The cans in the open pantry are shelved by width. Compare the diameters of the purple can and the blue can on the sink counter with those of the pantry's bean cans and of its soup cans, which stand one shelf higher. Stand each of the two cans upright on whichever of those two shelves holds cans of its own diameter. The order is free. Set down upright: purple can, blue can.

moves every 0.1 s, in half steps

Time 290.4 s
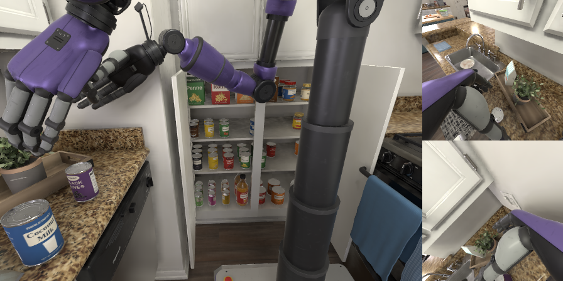C523 R397520417454534418423531556168t526482716i537682718m507683719r478684713l451681680e561540504 L403533377468584544543472586168t526519716i537318718m507317719r478316713l451319680e462450261

R504496499 L502498498
R502498498
R502504498e487512459 L504504501
R502518498e504536405 L504516501e497516506
R504534499e509552376 L504532499e497528506
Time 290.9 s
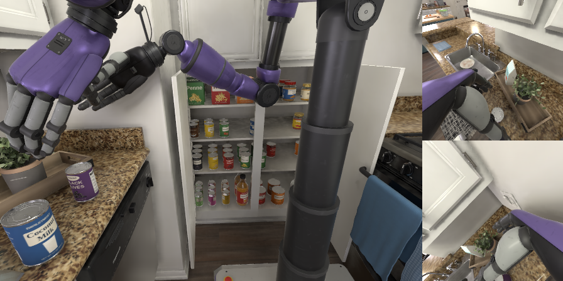C523 R398523418455534417422531555168t526481716i537682718m507683719r478684713l451681680e563543495 L403536378468584544543472586168t526519716i537318718m507317719r478316713l451319680e462451261

R503540496e507554375 L502538498e497536504
R500532498e500542382 L502532498e497532504
R502518498e496520393 L504516501e497516504
Re490502425
hold
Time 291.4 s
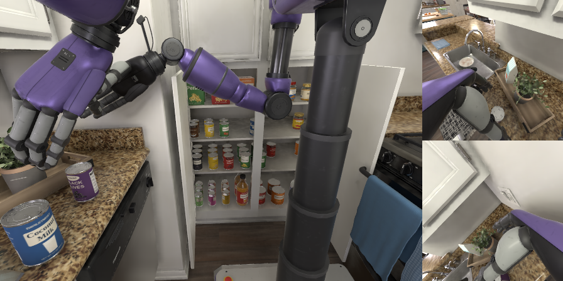C523 R398528417455534417422531555168t526481716i537682718m507683719r478684713l451681680e568552469 L403542377467584544543472586168t526519716i537318718m507317719r478316713l451319680e462457261

hold
hold
R502500500
hold
hold
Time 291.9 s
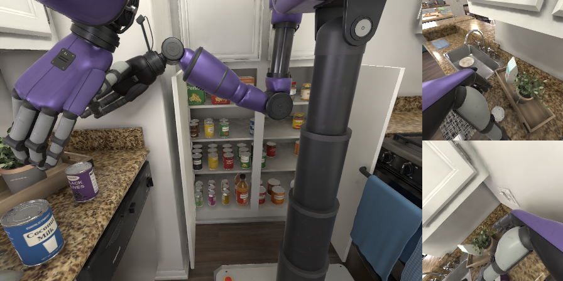C523 R397529417454534418423531556168t526481716i537682718m507683719r478684713l451681680e569552467 L403542377468584544543472586168t526519716i537318718m507317719r478316713l451319680e462456261

L500492498
L495486493
L490474488
Rt500501500i500499500m500499500r500499500l500499500 L487464483502500500500
R507496493t500503501r500498500l500498501 L482452478502498502500
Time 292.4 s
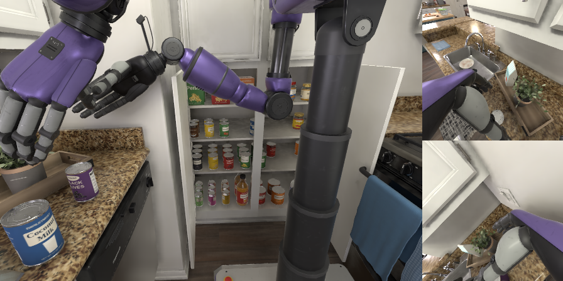C523 R397529417454534418423531556168t526483716i537681719m507683719r478683713l451680680e569552467 L400536374467583544543471586168t526519716i537318718m507317719r478316713l451319680e462453258

R515494486502496502500t500511503i500493502m500494500r500496500l500498501e478500520 L477444473504496503500
R523490474503494505500t500503501i500497501m500496500l500497502e477502547 L471432468506496503500
R531490465505490505500i500498500m500499500r500499500l500501499e476500563 L468424463506496503500
R541486455507488505500t500498499m500499500r500497500l500498501e473498578 L468424465506494503500
R549484446507484507500t500505501i500498501m500498500r500495500l500497502e465494597 L471432468504494503500
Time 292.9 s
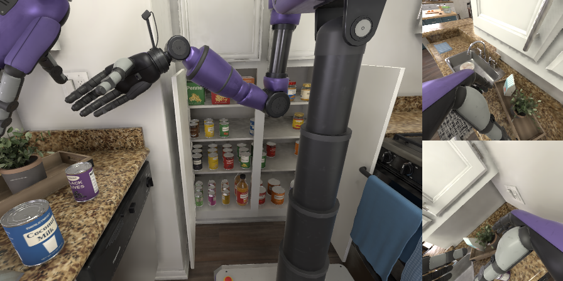C523 R405526408459536417418525551164t527487718i537677719m507678719r478678713l452674684e570552479 L391516365463580547539468586168t526519716i537318718m507317719r478316713l451319680e464444249

R559484438507480507500t500503500i500497500m500496500r500497500e458488616 L476444475502498502500
R568486429506474509500t500505501i500495501m500499500r500495500l499499501e458484606 L479452480501498504500
R574490422506470511500t500511502i500493501m500497500e468486575 L485462483
R575496416506468511500t500499500i500501500m500499500r500496500l500497501e471488556 L492474486
R575500416506466513500t500503500i500499500m500498500e470488551 L495482493
